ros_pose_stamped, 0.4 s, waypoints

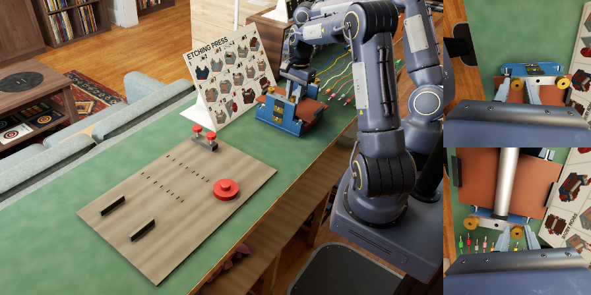R 540 -231 149, 0 0 -100, 95 31 0, 30. L 448 -63 149, 0 0 -100, 99 -12 0, 30. Base. Camera -17 895 773, 49 -60 -64, -77 -64 1
right_pose: {position: {x: 0.5404, y: -0.2315, z: 0.1487}, orientation: {x: -0.589, y: -0.808, z: 0.001, w: 0.002}}
right_gripper: {position: 0.0302}
left_pose: {position: {x: 0.4476, y: -0.0628, z: 0.1492}, orientation: {x: -0.748, y: -0.663, z: 0.002, w: 0.001}}
left_gripper: {position: 0.0302}
base: {forward: 0.0000, left: 0.0000, turn_left: 0.000}

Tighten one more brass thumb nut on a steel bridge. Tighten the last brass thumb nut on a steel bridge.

right_pose: {position: {x: 0.5408, y: -0.2321, z: 0.1496}, orientation: {x: -0.304, y: -0.953, z: 0.000, w: -0.001}}
right_gripper: {position: 0.0002}
left_pose: {position: {x: 0.4471, y: -0.0623, z: 0.1495}, orientation: {x: -0.501, y: -0.866, z: -0.001, w: 0.002}}
left_gripper: {position: 0.0002}
base: {forward: 0.0000, left: 0.0004, turn_left: 0.000}
